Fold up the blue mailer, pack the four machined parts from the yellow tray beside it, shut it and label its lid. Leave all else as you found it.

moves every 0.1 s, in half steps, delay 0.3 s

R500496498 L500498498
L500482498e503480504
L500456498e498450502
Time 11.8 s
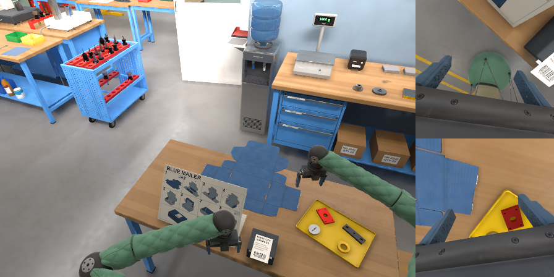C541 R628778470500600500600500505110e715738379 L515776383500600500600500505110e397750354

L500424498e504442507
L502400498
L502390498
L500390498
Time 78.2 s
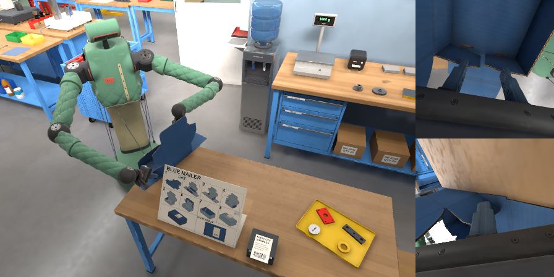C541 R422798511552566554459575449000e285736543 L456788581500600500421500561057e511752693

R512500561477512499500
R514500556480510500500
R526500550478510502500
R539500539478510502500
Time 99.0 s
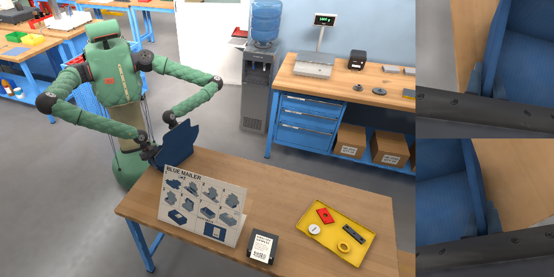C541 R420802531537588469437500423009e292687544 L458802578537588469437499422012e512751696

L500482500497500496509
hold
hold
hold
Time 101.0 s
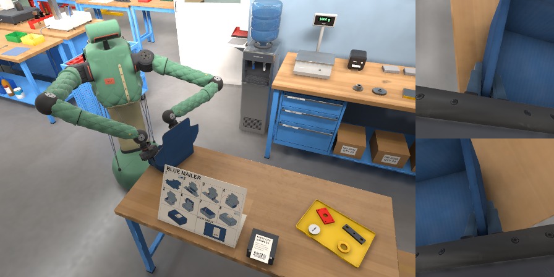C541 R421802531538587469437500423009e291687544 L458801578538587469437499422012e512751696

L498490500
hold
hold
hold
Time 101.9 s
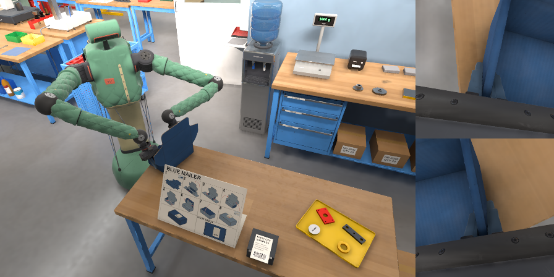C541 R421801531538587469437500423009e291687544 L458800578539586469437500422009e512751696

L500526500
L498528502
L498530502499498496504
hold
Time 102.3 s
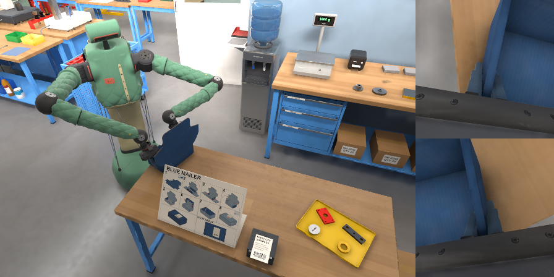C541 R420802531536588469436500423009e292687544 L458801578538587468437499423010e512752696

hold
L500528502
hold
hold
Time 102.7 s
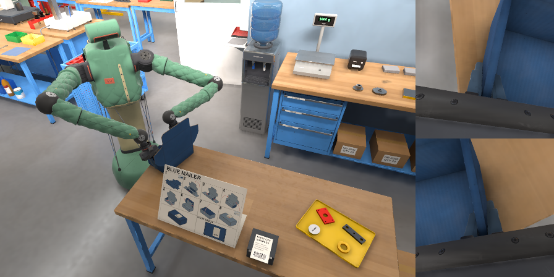C541 R420802531536588470436499423009e293687544 L458802578537588469437500423010e512752696

hold
R500494500497498495521 L500526502494498493490
hold
hold
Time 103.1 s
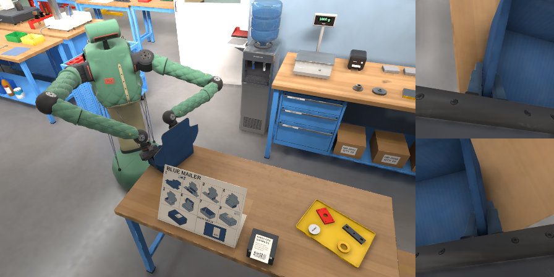C541 R420802531536588470436499423009e293687544 L458802578537588470437500423010e512752696

L500526500496498493500
hold
hold
R491480508 L500518500
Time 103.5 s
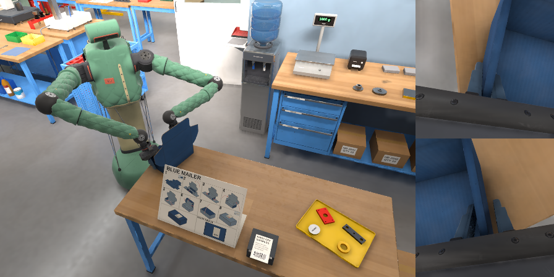C541 R421802531537588469437500423030e292687544 L458802578537588470437500422010e512752696

R475446519e478468502 L500502502e499500494
R458410533e455440507 L500494500
R443390542e443428512 L500492500
R426398548e431436512 L495484507497502496500
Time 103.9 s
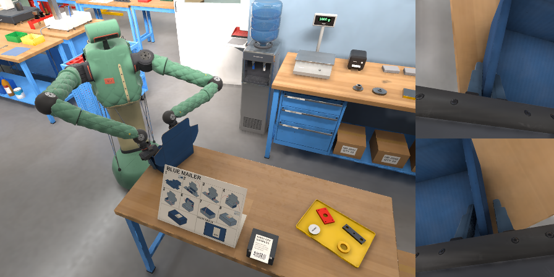C541 R420801531538587469437500423030e291687544 L458802578537588470437500422010e512752696

R408416551e419446513 L493468514498508498500
R406444550e418464511 L489458525500518498500
R418464539e435480509 L485464538500528500500
R444476526 L484474542500532500500
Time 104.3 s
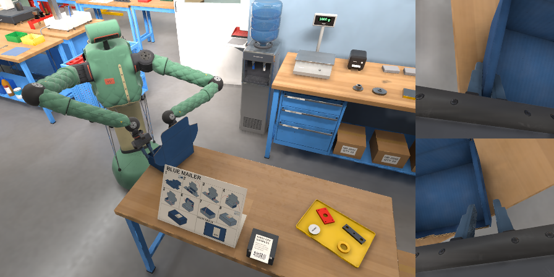C541 R409781539538587468437500423030e277672547 L458801578539586468437500422010e512751696

R474488513 L487482537500526500500
L492490522500516502500
R498502500 L496496509
hold
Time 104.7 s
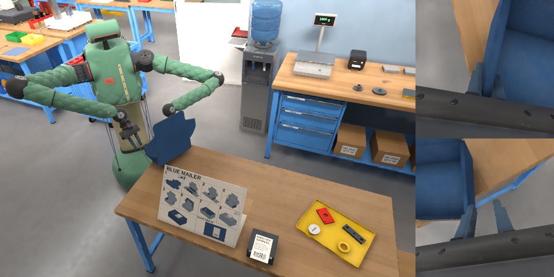C541 R393772547538587468437500423030e261665549 L456794585534586462424501435010e515745705

hold
hold
hold
hold
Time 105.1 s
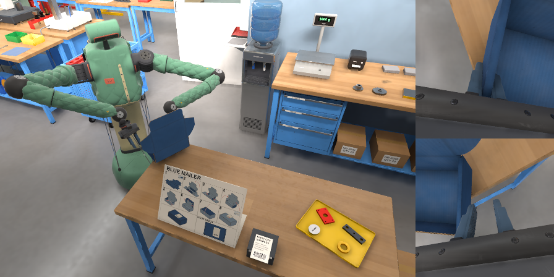C541 R393772547538587469437500423030e261665550 L455793587530587460420500441010e516744708

L498496502
hold
L498496502
hold
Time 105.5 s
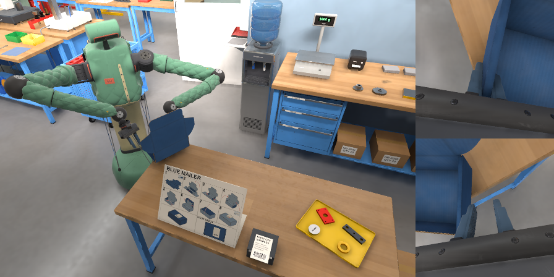C541 R393772547538587469437500423030e261664550 L455793588530586460420500440009e516744709

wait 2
R498494502 L498494500
R498486502e509496496 L498486500e499490496
R496476501e509484496 L496476501e499480496
R496468501e509476496 L496466503e499472496
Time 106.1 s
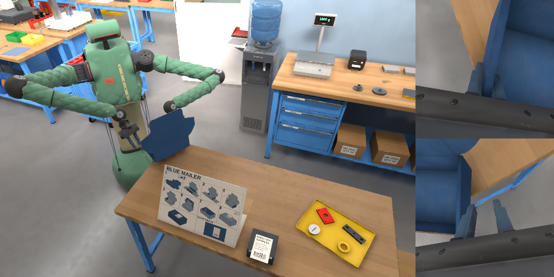C541 R393772547538587469437500423030e261664550 L455793588530587460420501440009e516743709

R496464503e509472496 L496462503e499468496
R498456502e509466496 L498452500e499462496
R498446500e508460498 L498446500498500500500e499456496
R498444500e506460499 L496444501e499458496
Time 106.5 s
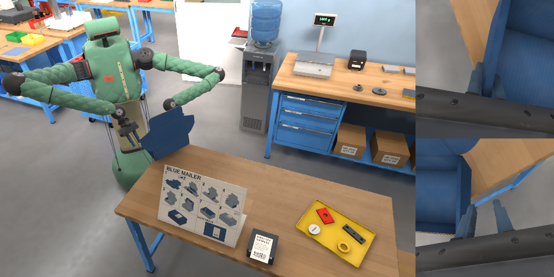C541 R393767547538587469437500423030e261660550 L455788588530586460420501440010e516739709

R496446501e508460498 L496446501e499460494
R496448503e507460496 L496446501e499458494
R496454503e509462496 L498450500e499458494
R498454500e509464496 L498452500e499458494
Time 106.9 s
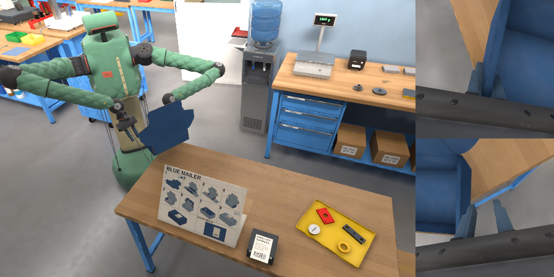C541 R393756547538587469437500422030e261651550 L455777588530586459420500440010e516730709

R498454500e509464496 L498454502e499460494
R498454500e509466496 L496454503e499462494
R496452503e509464496 L496452501e499462494
R496452503e509462496 L496450501e499460494
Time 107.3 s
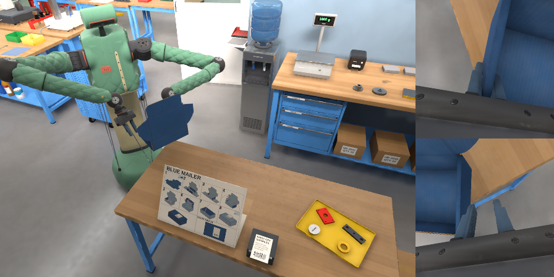C541 R393747547538587469437500422030e260641550 L455768588530586460420500440009e516720709

R496454503e511462496 L498452500e499458494
R496452501e511462496 L498450502e499458494
R496452501e509462496 L496450503e499458494
R498450500e509462496 L496450501e498458492
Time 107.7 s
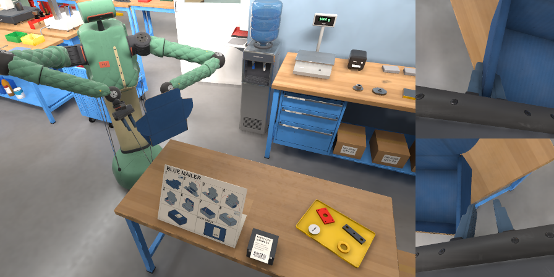C541 R393738547538587469437500423030e260632550 L455758588530586460420500440009e516711709

R498450502e509462496 L498448500e498458492
R496454503e509464496 L498452500e499460494
R496456503e509466496 L496454501e499462494
R496452501e509464496 L496452501e498460492
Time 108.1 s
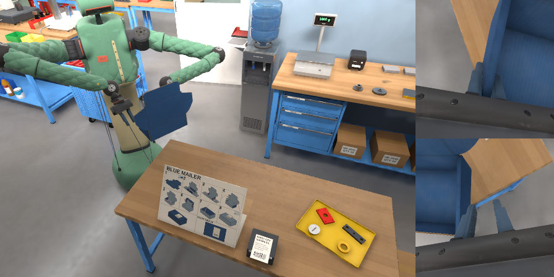C541 R393728547538587469437500423030e260622550 L455749588530586460420500440009e516701709

R496454501e509464496 L496454503e499460494
R496454501e511464496 L496454503e499460494
R496454503e511464496 L496452501e499460494
R498450502e511462496 L496450501e498458492
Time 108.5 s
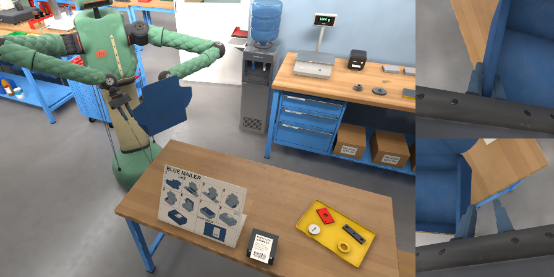C541 R393719547538587469437500423030e260613550 L455740588530586460420500440009e516692709

R498452502e511462496 L498450500e498458492
R496450501e512462498 L498450502e499458494
R496454501e509464496 L496452503e499460494
R496458503e511466496 L496456503e498462492
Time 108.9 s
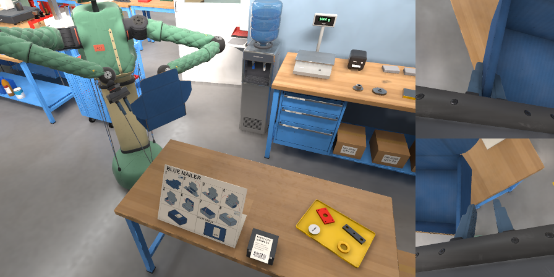C541 R393709547538587469437500423030e260603550 L455730588530586460420500440009e516683709

R496462503e513470495 L496460501e498464492
R496470501e513476493 L496470501e496470493
R496478501e513486493 L496478501e498480492
L496486501
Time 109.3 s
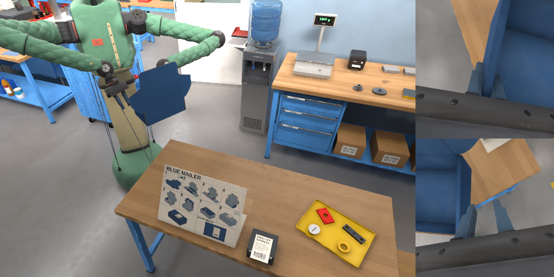C541 R393700547538587469437500423030e260594550 L455721588530586460420500440009e516673709

R496494503
hold
hold
hold
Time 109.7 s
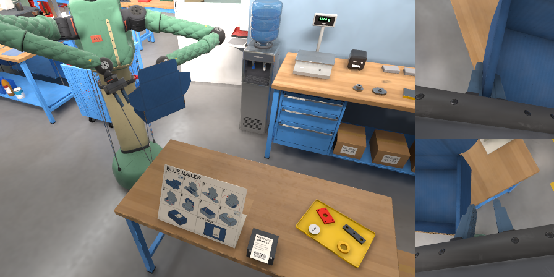C541 R393698547538587469437500423030e261589549 L455718588530586460420500440009e516668709

L496496503
B501505498
B502512495
B503520492
B504527490
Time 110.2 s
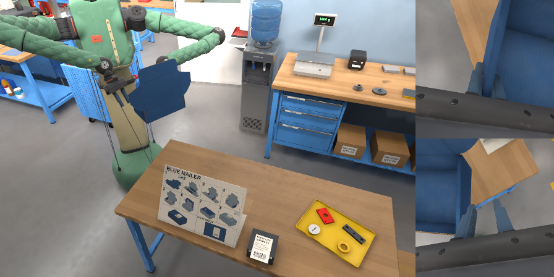C541 R393697547538587469437500423030e261589550 L455718588530586460420500440009e516668709

L505498503 B506534487
B507540485
B508545483
B508548482
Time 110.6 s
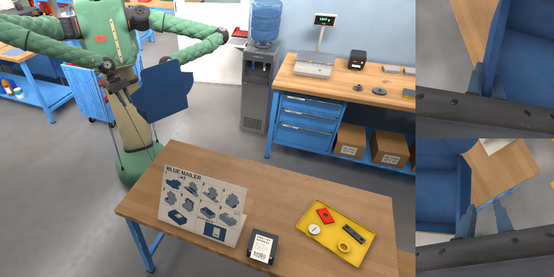C541 R397697547537587468435500424030e265589552 L461718586529586459418500442009e524668707

B509551480
B509551480
B508549481
B508549482
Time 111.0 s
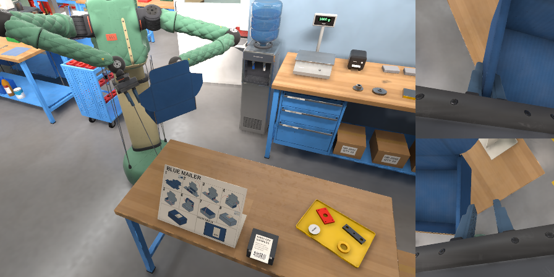C541 R409697547535587466431500428030e276589559 L474718583527586457415500447009e541668701

B508545483
B507540485
R496498501 B506534487
B505527490
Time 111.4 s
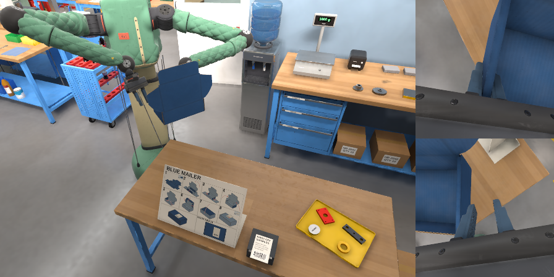C541 R420697547534587464427500431030e287589566 L487718579525586456413500451009e561668692

B503520492
B502512495
hold
B501504499
